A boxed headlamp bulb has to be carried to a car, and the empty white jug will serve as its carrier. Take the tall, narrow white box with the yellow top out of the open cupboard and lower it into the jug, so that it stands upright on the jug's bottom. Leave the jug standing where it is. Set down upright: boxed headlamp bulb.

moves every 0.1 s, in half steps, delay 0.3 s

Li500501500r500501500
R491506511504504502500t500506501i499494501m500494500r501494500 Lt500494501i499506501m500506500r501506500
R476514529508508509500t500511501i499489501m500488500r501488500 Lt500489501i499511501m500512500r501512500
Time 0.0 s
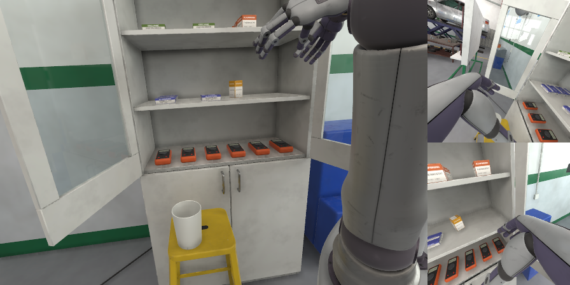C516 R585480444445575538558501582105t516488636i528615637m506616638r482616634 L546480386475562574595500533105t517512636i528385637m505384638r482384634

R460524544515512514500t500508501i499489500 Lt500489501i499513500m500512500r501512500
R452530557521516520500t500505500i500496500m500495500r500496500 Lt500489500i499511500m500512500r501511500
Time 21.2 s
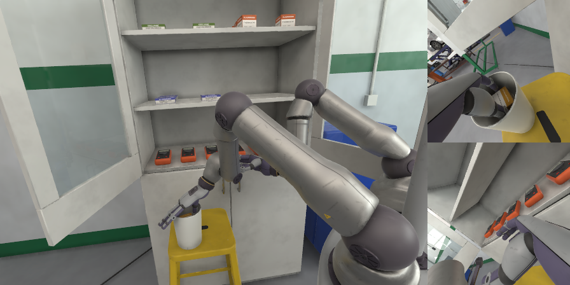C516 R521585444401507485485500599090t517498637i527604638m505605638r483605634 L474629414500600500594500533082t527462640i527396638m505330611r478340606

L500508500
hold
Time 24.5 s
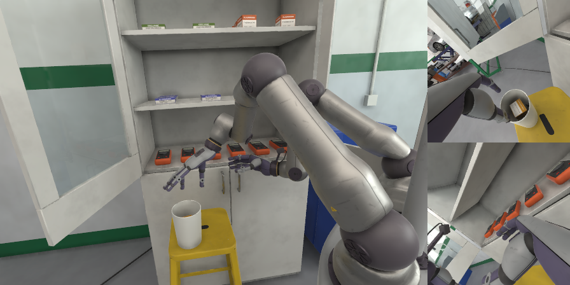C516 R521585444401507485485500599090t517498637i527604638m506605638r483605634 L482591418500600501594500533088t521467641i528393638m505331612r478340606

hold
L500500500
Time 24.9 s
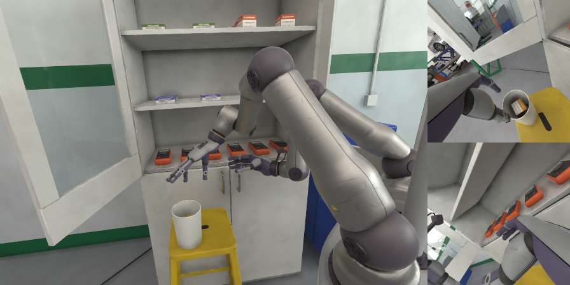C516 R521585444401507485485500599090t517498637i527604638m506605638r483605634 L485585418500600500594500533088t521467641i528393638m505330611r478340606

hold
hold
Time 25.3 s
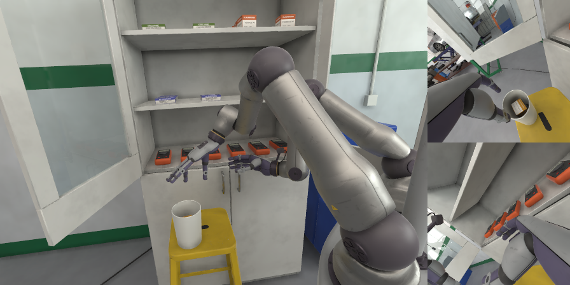C516 R521585444401507485485500599090t517498637i527604638m506605638r483605634 L485585418500600500594500533088t521467641i528393638m506330611r478340606

hold
hold
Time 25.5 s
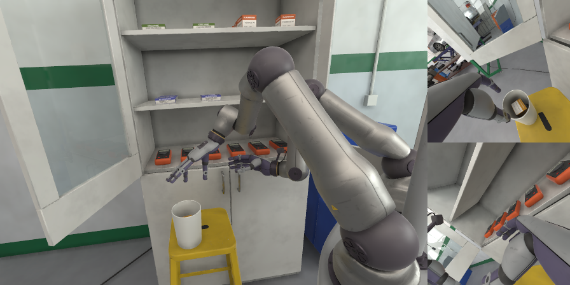C516 R521585444401507485485500599090t517498637i527604638m506605638r483605634 L485585418500600500594500533088t521467641i528393638m506330611r478340606

hold
hold
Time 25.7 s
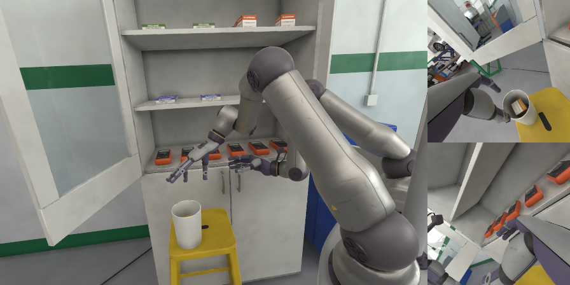C516 R521585444401507485485500599090t517498637i527604638m506605638r483605634 L485585418500600500594500533088t521467641i528393638m506330611r478340606

done
